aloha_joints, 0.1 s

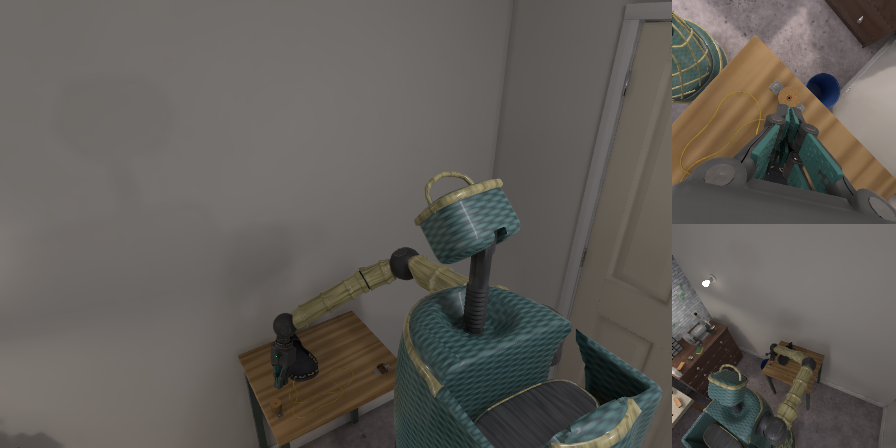R joints 84 0 68 79 99 57 134, 665 292 108, -13 21 -97, 85 52 0, 1. Torso joints 795. Camera -470 522 1313, 82 -35 -45, -42 -91 -5
[1.468, 0.002, 1.193, 1.383, 1.727, 0.995, 2.343, 0.01, 0.795]

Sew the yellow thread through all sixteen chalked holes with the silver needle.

[1.471, 0.006, 1.190, 1.383, 1.729, 1.001, 2.339, 0.00, 0.795]
